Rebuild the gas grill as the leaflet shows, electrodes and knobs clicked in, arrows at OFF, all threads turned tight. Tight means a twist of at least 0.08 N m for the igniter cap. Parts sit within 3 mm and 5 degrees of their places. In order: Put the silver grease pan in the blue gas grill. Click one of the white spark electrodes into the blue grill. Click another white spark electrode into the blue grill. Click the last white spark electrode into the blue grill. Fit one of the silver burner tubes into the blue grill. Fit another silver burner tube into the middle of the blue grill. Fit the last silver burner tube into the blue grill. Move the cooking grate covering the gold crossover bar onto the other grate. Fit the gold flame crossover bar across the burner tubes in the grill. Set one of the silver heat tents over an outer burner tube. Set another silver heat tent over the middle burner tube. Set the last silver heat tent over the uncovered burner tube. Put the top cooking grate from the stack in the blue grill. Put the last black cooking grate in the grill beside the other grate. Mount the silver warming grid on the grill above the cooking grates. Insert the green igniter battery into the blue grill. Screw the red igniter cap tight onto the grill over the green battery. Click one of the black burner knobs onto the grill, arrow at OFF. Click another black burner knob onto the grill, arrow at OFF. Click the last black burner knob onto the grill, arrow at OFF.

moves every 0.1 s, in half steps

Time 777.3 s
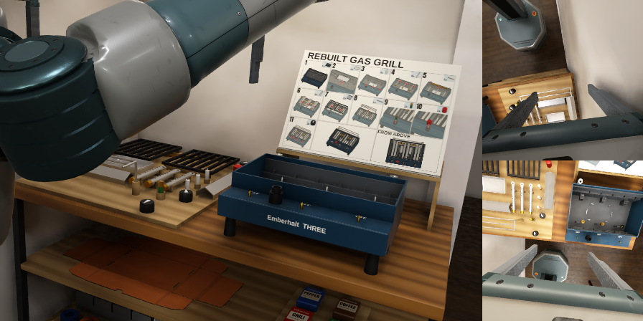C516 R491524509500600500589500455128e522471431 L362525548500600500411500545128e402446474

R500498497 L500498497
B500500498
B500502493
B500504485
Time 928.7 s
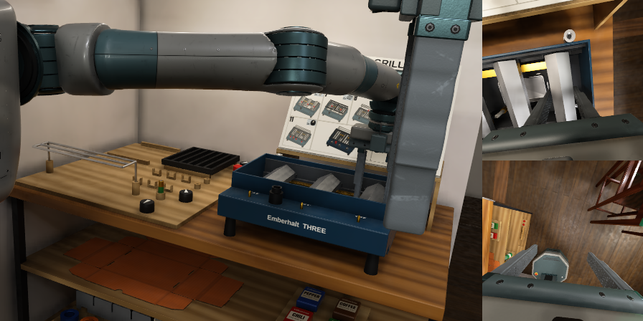C516 R532524338500600500471500404128e460471294 L579589508500600501591501458054e519508448

hold
L499498499500500500510
L499498499500500500508
hold
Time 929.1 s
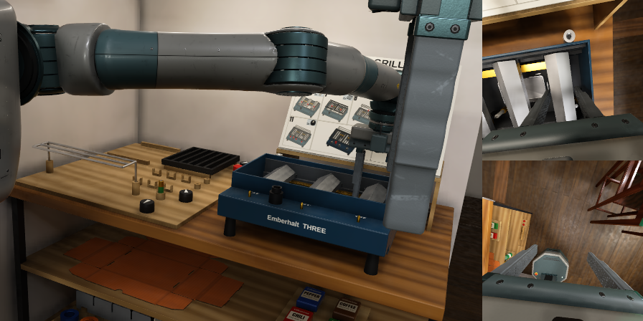C516 R532524338500600500471500404128e460471294 L579589508500600501591501458062e519508449

L496488499
L496474499
L492448503
L484426507
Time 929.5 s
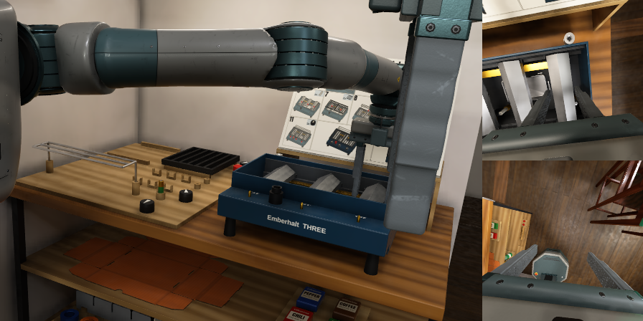C516 R532524338500600500471500404128e460471294 L578584509500600501591501458062e519506448

L461420526
L431428547
L406450567
L391472576
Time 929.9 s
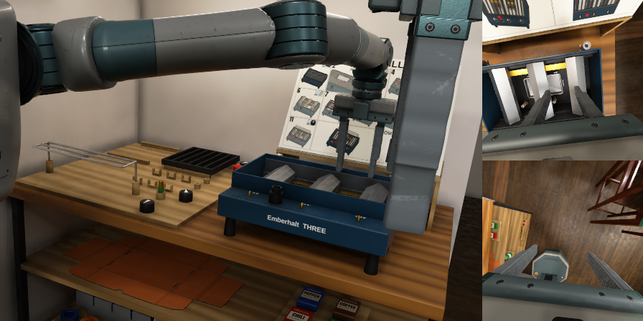C516 R532524338500600500471500404128e460471294 L567573517500600501591500458062e518497448

L386488581
L386494584
L387496585
L389498587
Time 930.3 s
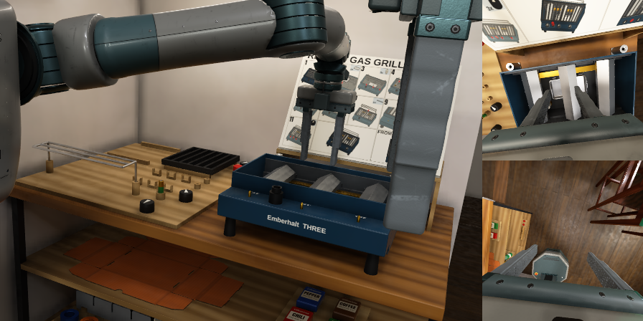C516 R532524338500600500471500404128e460471294 L548572532500600500591500458062e517493452

L389498590
L390498591500498500511e498484568
L392498592e495484576
L394496595e493488583
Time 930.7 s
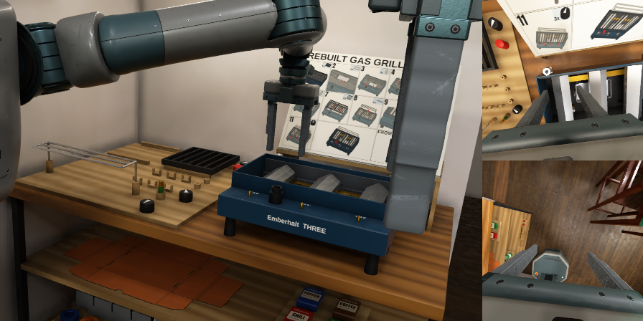C516 R532524338500600500471500404128e460471294 L529572548501600500591499459073e517489464

L397496598501500501500e491492589
L402496599
L403498601
L406498604
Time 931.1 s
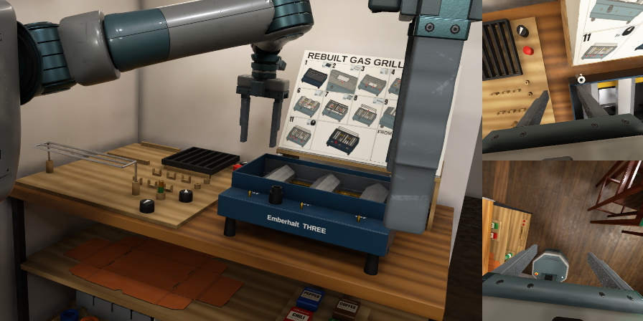C516 R532524338500600500471500404128e460471294 L513572566500600500591500459073e515488481

L409496607
L410498608
L411498609
L414498612
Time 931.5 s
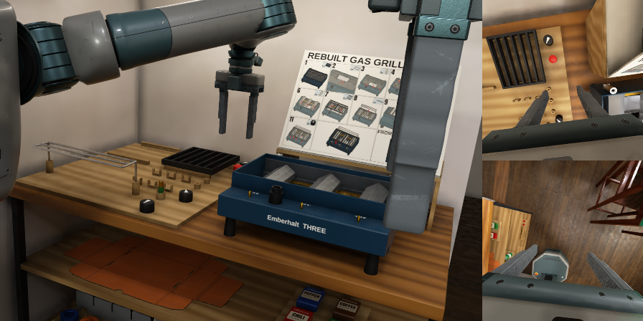C516 R532524338500600500471500404128e460471294 L498572586500600500591500459073e509488501

L417498612
L420498615
L421504614
L423512615
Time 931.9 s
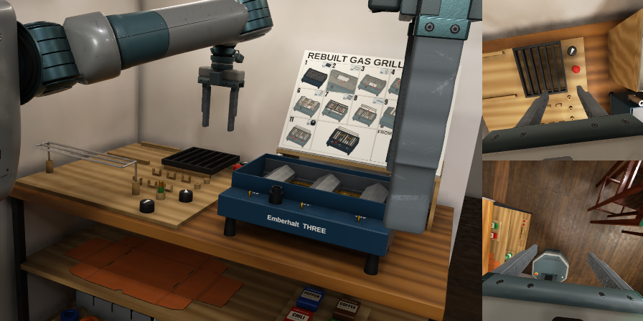C516 R532524338500600500471500404128e460471294 L484573606500600500591500459073e499490521

L430536605
L441560591
L456576564
L475578537
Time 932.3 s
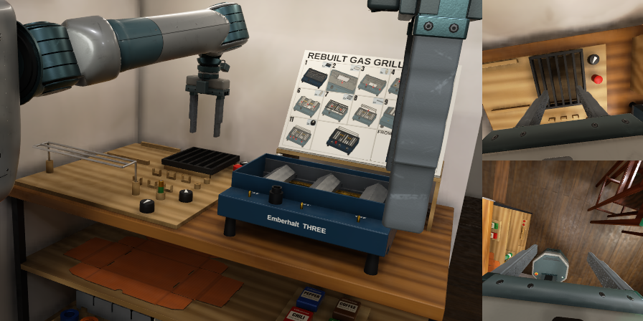C516 R532524339500600500471500404128e460471294 L475583621500600500591500459073e487498538

L489566517501500499500
L496548504
L497526500
hold
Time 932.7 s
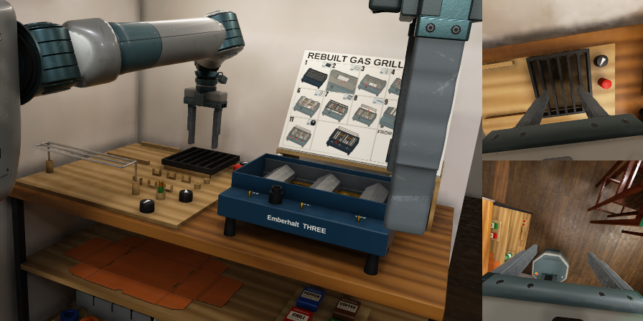C516 R532524338500600500471500404128e460471294 L474592622500600500591500459073e485503541

L499502499
hold
hold
hold
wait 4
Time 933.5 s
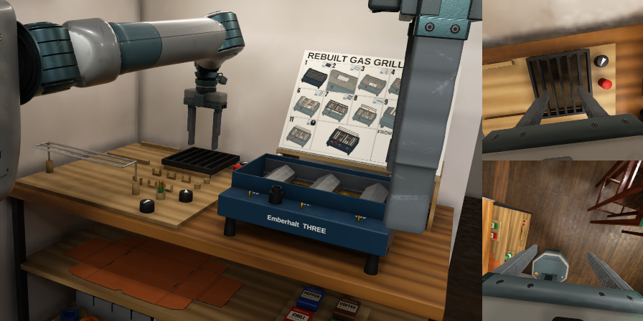C516 R532524338500600500471500404128e460471294 L475592622500600500591500459073e485503541

L497512497
L499528499
L497542500
L497546500
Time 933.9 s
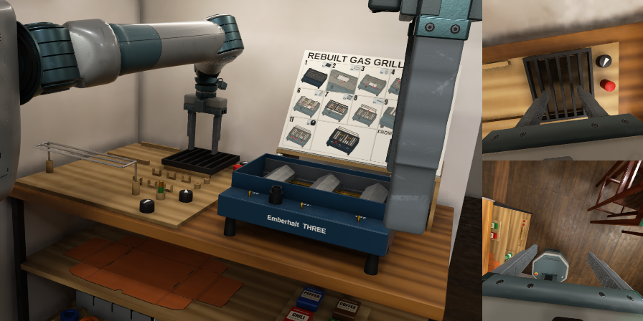C516 R532524338500600500471500404128e460471294 L475597622500600500591500459073e484505542

L496540499
L497530497
hold
hold
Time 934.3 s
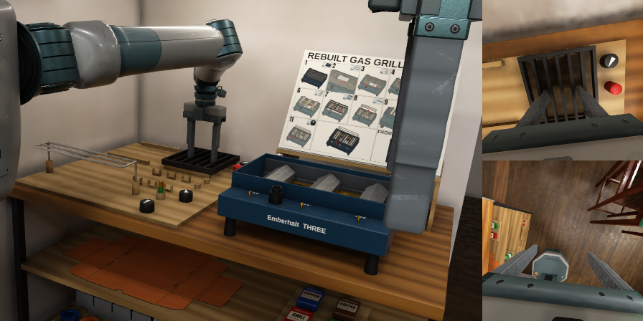C516 R532524338500600500471500404128e460471294 L475603622500600500591500459073e484508542

hold
L497498500500500500460
L497498500500500500460
L497498500500500500460
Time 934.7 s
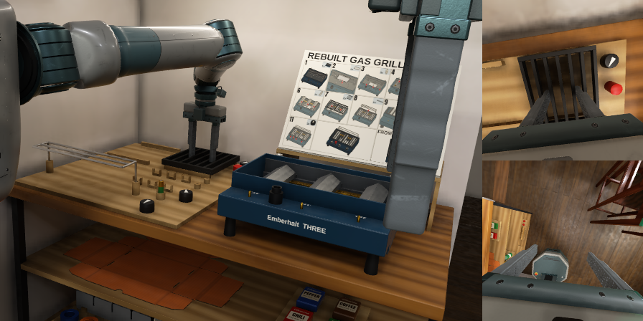C516 R532524338500600500471500404128e460471294 L475603622500600500591500459064e484508543

L499498499500500500490
L499498499500500500490
L499498499500500500490
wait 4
L499478499
L499456496
L499422487
L497396472
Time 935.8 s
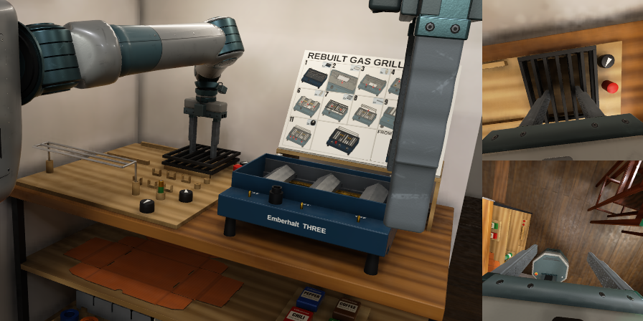C516 R532524339500600500471500404128e460471294 L475598622500600500591500459064e485505541

L498380451
L501384431
L504402408
L505422392
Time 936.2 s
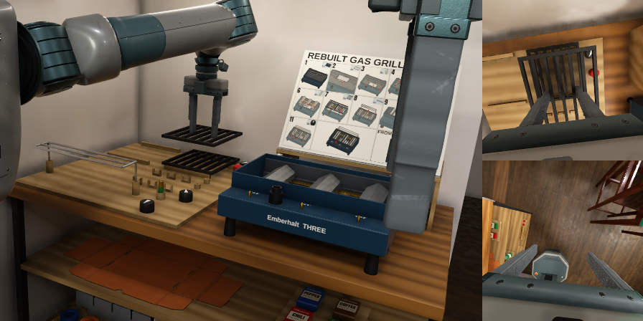C516 R532524338500600500471500404128e460471294 L475579612500600500591500459064e492493530

L509440380
L512454374
L518468371
L525478370
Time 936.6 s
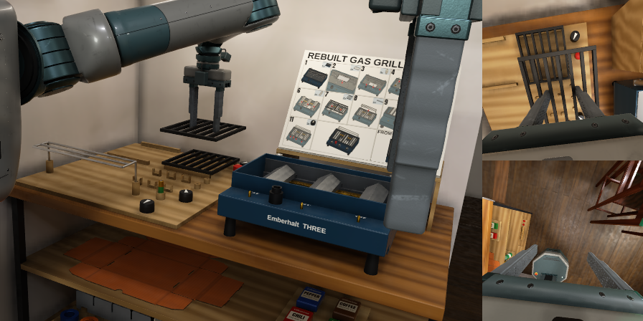C516 R532524338500600500471500404128e460471294 L477571591500600501591500459064e502484512

L535488371
L545492375
L555494380
L564496384
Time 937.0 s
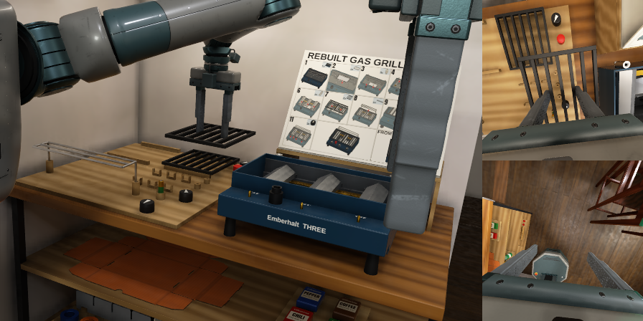C516 R532524338500600500471500404128e460471294 L485570569500600500591500459064e510481491

L576496392
L584496398
L593494406
L599494412
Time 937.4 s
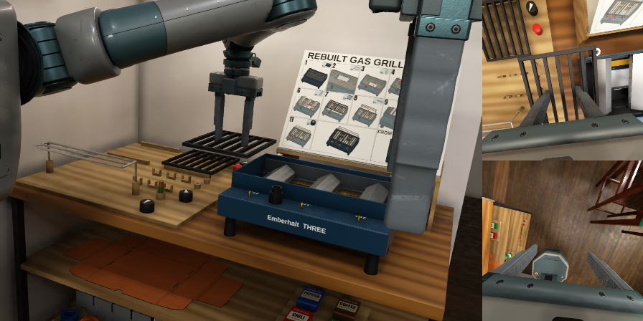C516 R532524338500600500471500404128e460471294 L499571551500600500591500459064e514482471

L603494422
L604494426
L606494433
L602494437
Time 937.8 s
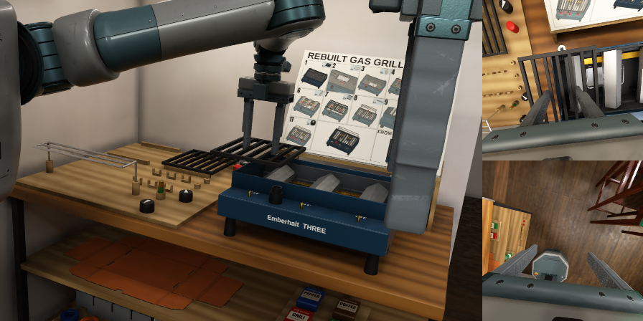C516 R532524338500600500471500404128e460471294 L518571538499600500591501459064e516485456

L589498447
L569502459
L541510476
L517514489
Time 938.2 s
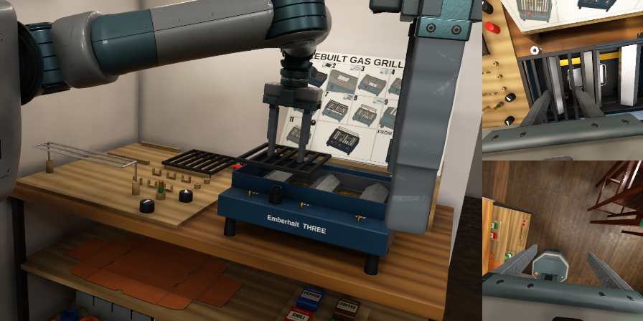C516 R532524338500600500471500404128e460471294 L531572531499600500591501459064e516489449

L503510497
hold
L496494499
hold
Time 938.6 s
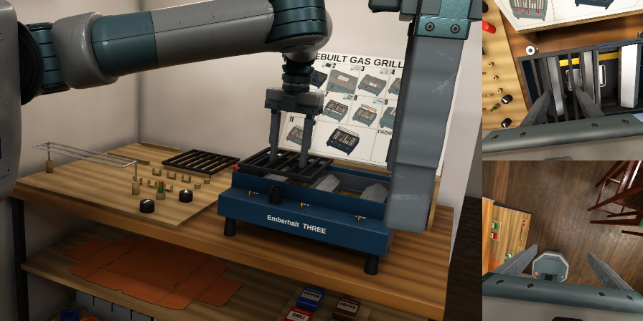C516 R532524338500600500471500404128e460471294 L532575531500600500591500459064e516490449

hold
hold
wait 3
L494504497
L494514497501500501500
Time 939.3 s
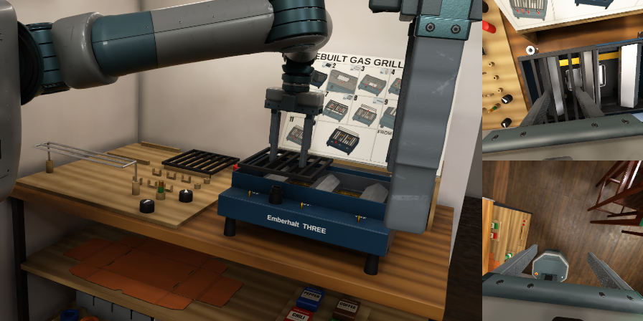C516 R532524338500600500471500404128e460471294 L532575530500600500591500459064e516490449

L494520497
L496516499
L496510499
L496506499
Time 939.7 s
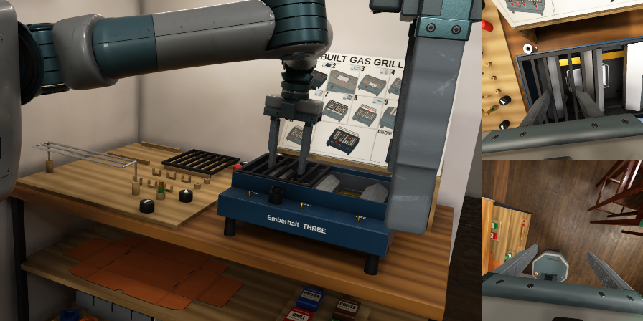C516 R532524338500600500471500404128e460471294 L531579530499600500591501459064e517493449

L496502499
hold
hold
hold
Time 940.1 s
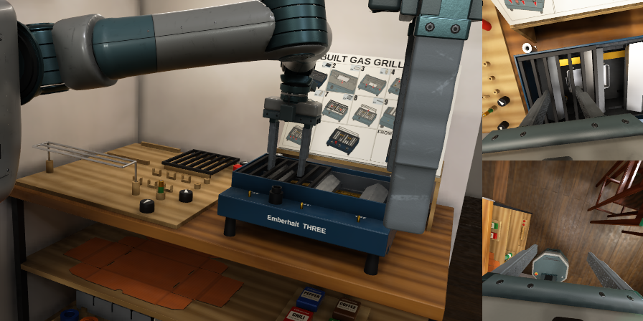C516 R532524338500600500471500404128e460471294 L531580530499600500591501459064e517494449

L497498497501500501510
L497498497501500501507
hold
hold
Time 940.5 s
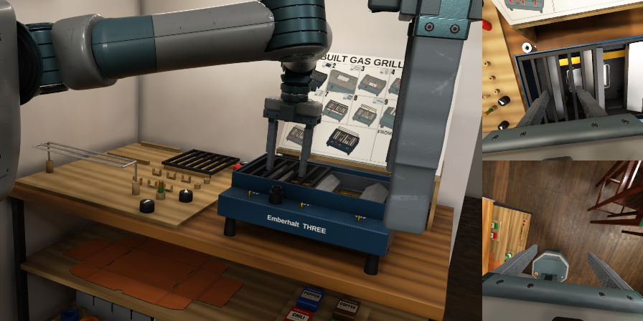C516 R532524338500600500471500404128e460471294 L531580530499600501591501459071e517494448

L497492500
L497478500
L492462509
L480452526
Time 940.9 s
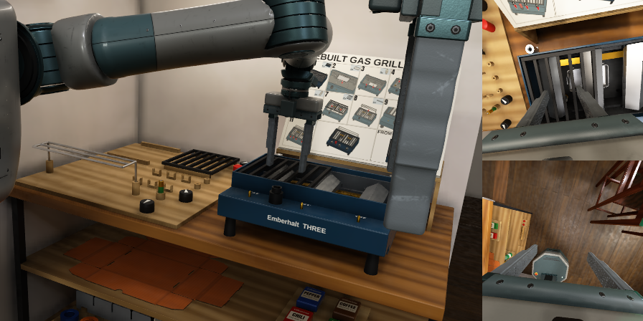C516 R532524338500600500471500404128e460471294 L531577531499600501591502459071e517493448

L464456554
L447470582
L434486604
L427494614
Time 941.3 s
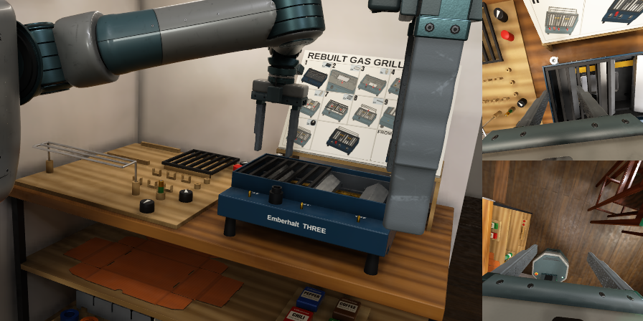C516 R532524338500600500471500404128e460471294 L522572545499600500591501459071e517489460

L424496616
L424496616501500499500
L424496616501500499503
L424496614
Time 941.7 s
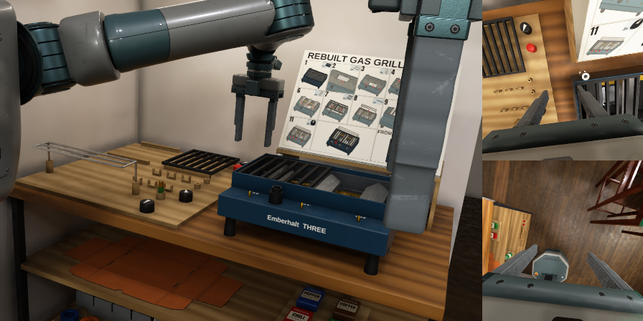C516 R532524338500600500471500404128e460471294 L510572566499600500591501459074e515488481

L424496614
L426496615
L426496615
L426496615
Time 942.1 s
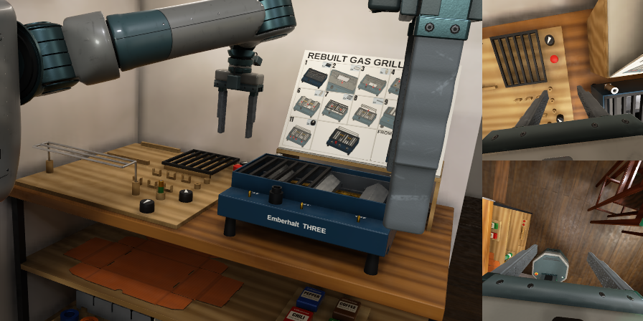C516 R532524338500600500471500404128e460471294 L497572586499600500591501459074e509489501

L426496615
L424498616
L424506614
L426518612
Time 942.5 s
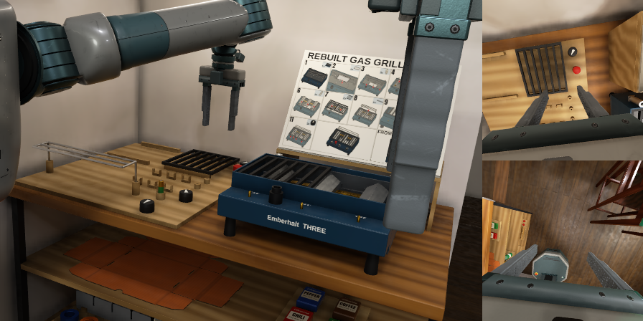C516 R532524338500600500471500404128e460471294 L485572607499600500591501459074e499491522

L434540601
L444562588
L459578564
L473582538
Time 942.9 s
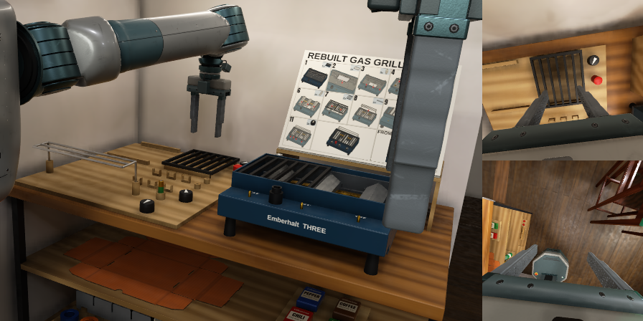C516 R532524338500600500471500404128e460471294 L476584621499600500591501459074e487499538

L487570518
L496552504
L497532500
hold
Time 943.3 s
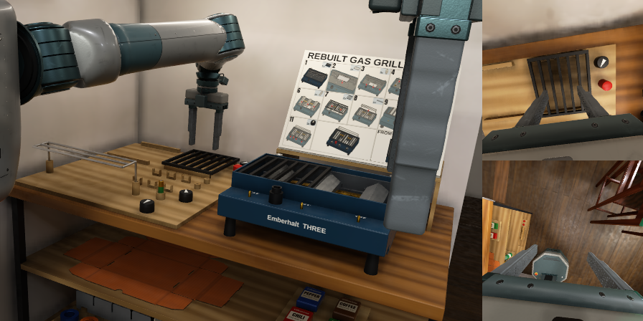C516 R532524338500600500471500404128e460471294 L475593623499600500591501459074e485504541

hold
hold
hold
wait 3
L497514497499500499500
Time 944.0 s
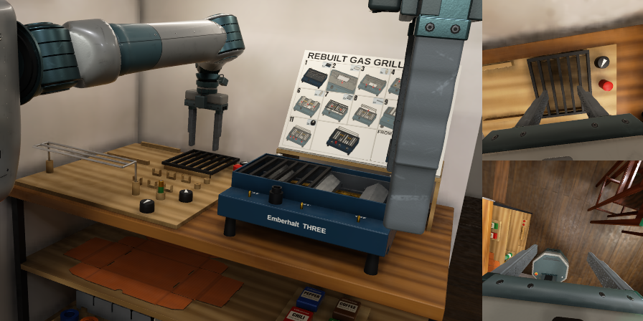C516 R532524338500600500471500404128e460471294 L475593623500600501591501459074e485504541

L496532496
L496548496
L497552497
L496544499
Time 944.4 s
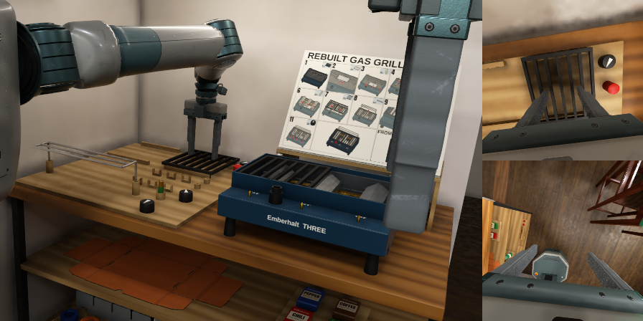C516 R532524338500600500471500404128e460471294 L475602623500600500591500459074e484507542

L497532500
L499516499
hold
hold
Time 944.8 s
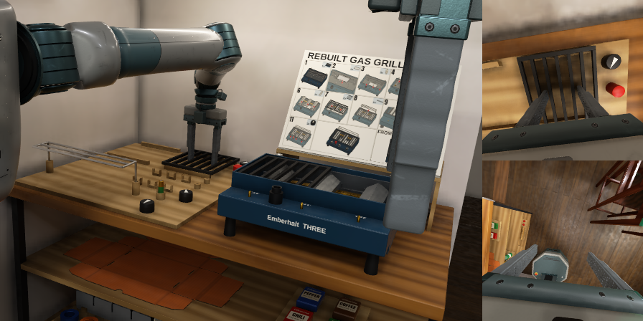C516 R532524338500600500471500404128e460471294 L475605623500600500591500459074e483510543

L497498497500500500460
L497498500500500500460
L497498500500500500460
L499498499500500500490
L499498499500500500490
L499498499500500500490
hold
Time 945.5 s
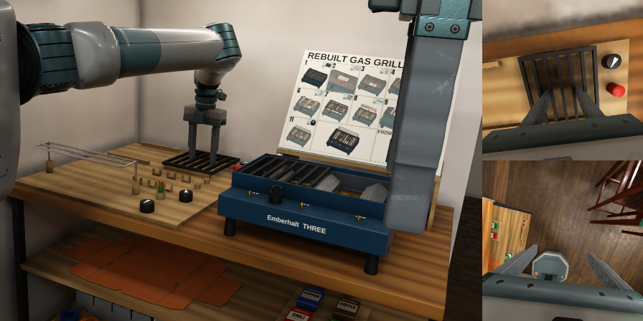C516 R532524338500600500471500404128e460471294 L475605623500600500591500459064e483510543

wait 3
L499478499
L499456496
L499420487
L498394473
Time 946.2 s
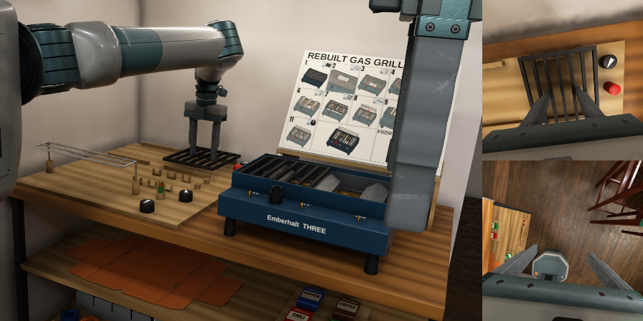C516 R532524339500600500471500404128e460471294 L475600622500600500591500459064e485507541

L503378452501500499500
L505382432
L509398411
L511416395
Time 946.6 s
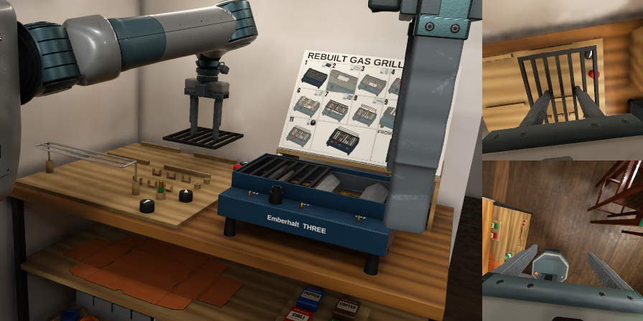C516 R532524338500600500471500404128e460471294 L476581612501600501591500459064e493494531

L515434383
L518448374
L521462368
L523472368
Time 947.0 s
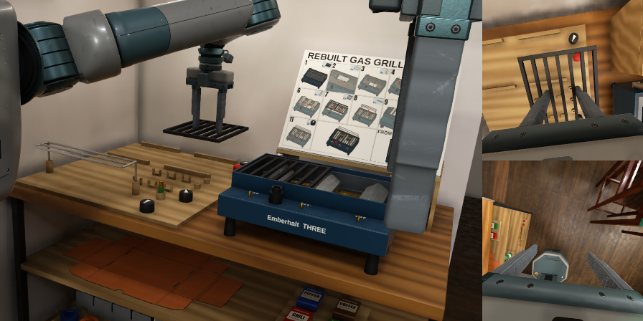C516 R532524338500600500471500404128e460471294 L479572591501600501591500459064e503485512

L529482368
L535488371
L542492373
L549494374
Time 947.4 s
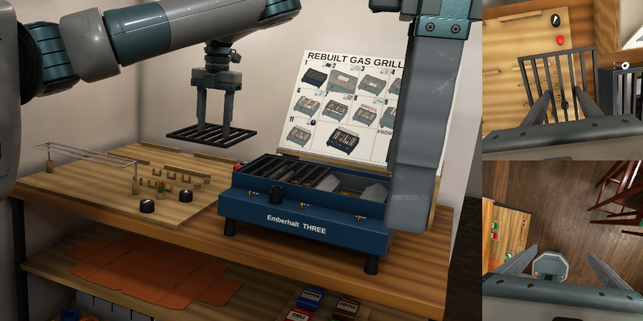C516 R532524338500600500471500404128e460471294 L485570569500600501591500459064e510481491

L557494377
L564496381
L573494389
L583494396
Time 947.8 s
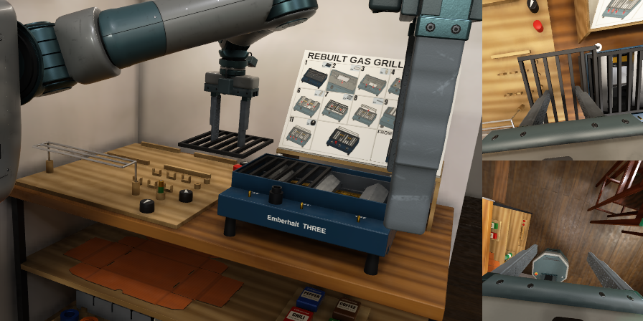C516 R532524338500600500471500404128e460471294 L496570549500600501591500459064e514482469

L591494405
L599494412
L604494420
L609492427
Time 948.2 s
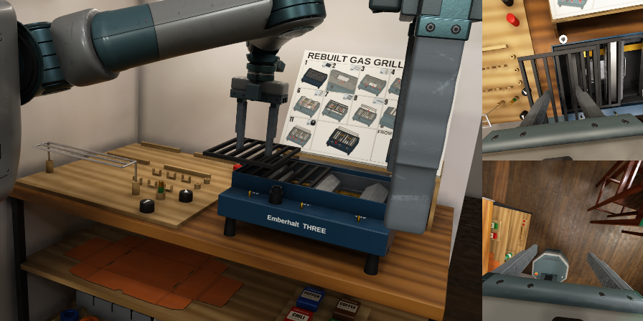C516 R532524338500600500471500404128e460471294 L514570533500600500591501459064e515485451

L613492434
L617492441
L620492447500502497500
L621492451
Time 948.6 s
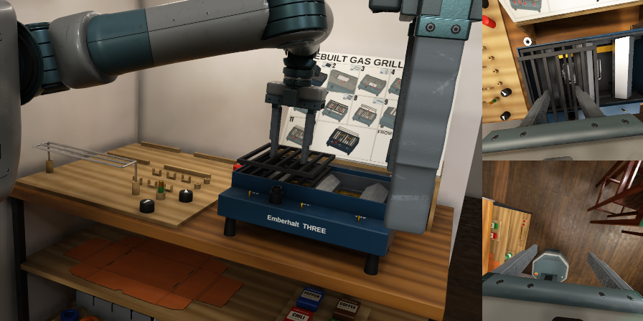C516 R532524338500600500471500404128e460471294 L534570523499600500591501459064e515489441

L623492456
L624492460
L620492464
L616492468
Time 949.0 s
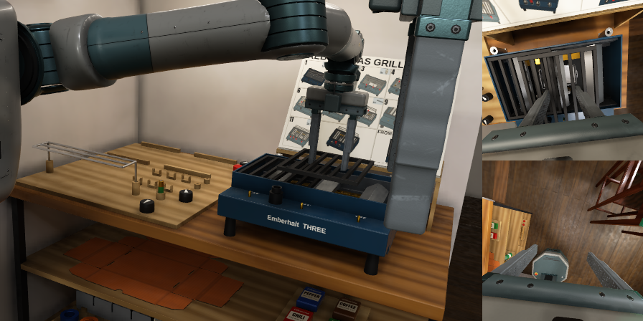C516 R532524338500600500471500404128e460471294 L556570515499600500591501458064e516493441

L599496474
L578502481
L547508487
L520512494
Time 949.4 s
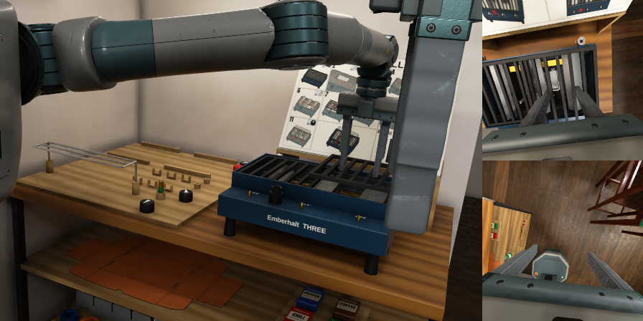C516 R532524338500600500471500404128e460471294 L571572511500600500591500458064e517497445

L503508500
hold
hold
hold
